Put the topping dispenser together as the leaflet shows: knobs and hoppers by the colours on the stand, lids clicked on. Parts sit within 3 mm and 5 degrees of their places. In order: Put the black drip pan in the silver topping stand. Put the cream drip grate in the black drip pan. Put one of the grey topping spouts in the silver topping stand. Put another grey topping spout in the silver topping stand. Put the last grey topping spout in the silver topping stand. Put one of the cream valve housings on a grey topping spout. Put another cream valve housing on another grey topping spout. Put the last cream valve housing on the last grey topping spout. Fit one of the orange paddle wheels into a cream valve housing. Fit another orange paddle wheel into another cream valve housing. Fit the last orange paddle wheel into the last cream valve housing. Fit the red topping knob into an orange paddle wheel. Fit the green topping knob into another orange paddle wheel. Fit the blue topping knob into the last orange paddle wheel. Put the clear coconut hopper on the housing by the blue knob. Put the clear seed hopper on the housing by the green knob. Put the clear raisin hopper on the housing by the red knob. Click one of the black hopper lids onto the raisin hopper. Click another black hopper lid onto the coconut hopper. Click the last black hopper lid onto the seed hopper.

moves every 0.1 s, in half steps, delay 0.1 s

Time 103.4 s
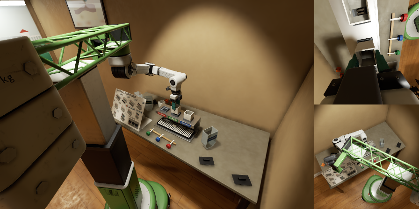C534 R526665484500600500438500421050e475602549

R500510500
R500510500
R500510500
R500506497
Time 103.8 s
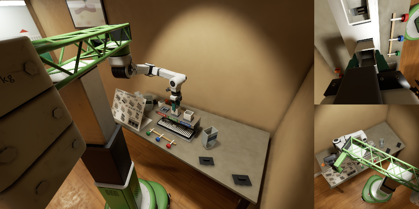C534 R525668484500600500439500421050e474604548

hold
R500502500
R500502506
R502502504
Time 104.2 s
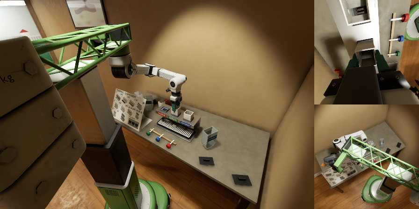C534 R525668483500600500439499421050e474604548

R503502500
R500500497
R496500499
hold
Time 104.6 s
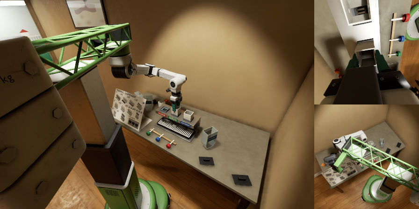C534 R526669484500600500439500421050e474604548

R500502500
R501506499
R501510499
R500510497
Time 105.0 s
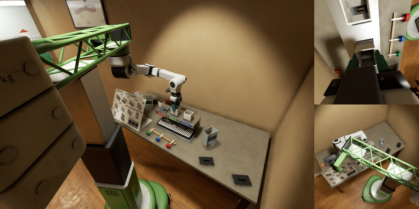C534 R525669484500600500439500421050e474605548

R499506499
R499504499
hold
hold
R500500500500500500500
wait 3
R500500500500500500528
hold
hold
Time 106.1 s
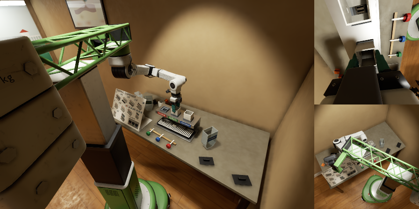C534 R525671483500600500439500421050e474605548

hold
hold
hold
hold
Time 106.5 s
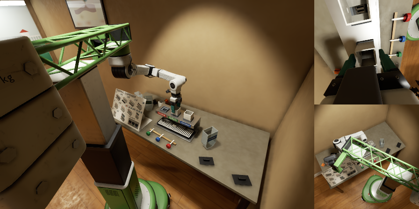C534 R525671484500600500439500421078e474605548

hold
R500490500
R499466499
R496440504
